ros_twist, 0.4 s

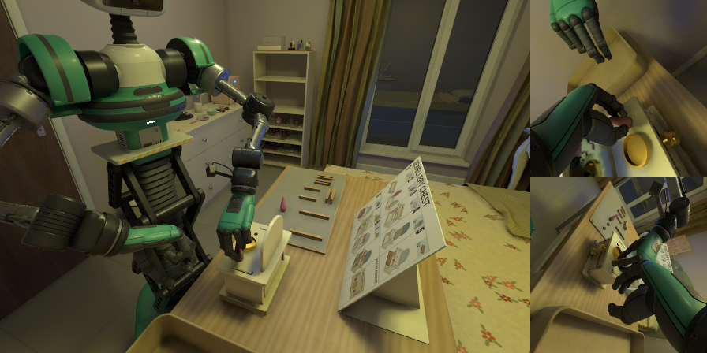R 487 -239 183, 39 12 -91, -11 99 9, 24, tips 15 27 125, 23 66 125, 6 66 125, -10 41 66, -21 39 59. L 499 -90 137, 16 3 -99, -27 96 -1, 11, tips 15 -31 124, 23 -57 125, 6 -58 124, -10 -43 56, -22 -42 51. Base. Camera 840 -407 575, -55 69 -46, 78 62 -1

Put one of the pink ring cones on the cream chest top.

right_twist: {linear: {x: 0.000, y: 0.000, z: 0.000}, angular: {x: 0.00, y: 0.00, z: 0.00}}
right_gripper: {position: 0.025}
right_thumb: {thumb_x: 0.000, thumb_y: 0.000, thumb_z: 0.000}
right_index: {index_x: 0.000, index_y: 0.000, index_z: 0.000}
right_middle: {middle_x: 0.000, middle_y: 0.000, middle_z: 0.000}
right_ring: {ring_x: 0.000, ring_y: 0.000, ring_z: 0.000}
right_little: {little_x: 0.000, little_y: 0.000, little_z: 0.000}
left_twist: {linear: {x: 0.000, y: -0.001, z: 0.010}, angular: {x: 0.00, y: 0.00, z: 0.00}}
left_gripper: {position: 0.000}
left_thumb: {thumb_x: -0.009, thumb_y: 0.042, thumb_z: 0.014}
left_index: {index_x: 0.004, index_y: -0.023, index_z: 0.007}
left_middle: {middle_x: -0.001, middle_y: -0.017, middle_z: 0.010}
left_ring: {ring_x: 0.000, ring_y: 0.000, ring_z: 0.000}
left_little: {little_x: 0.000, little_y: 0.000, little_z: 0.000}
cmd_vel: {linear: {x: 0.000, y: 0.000}, angular: {z: 0.000}}
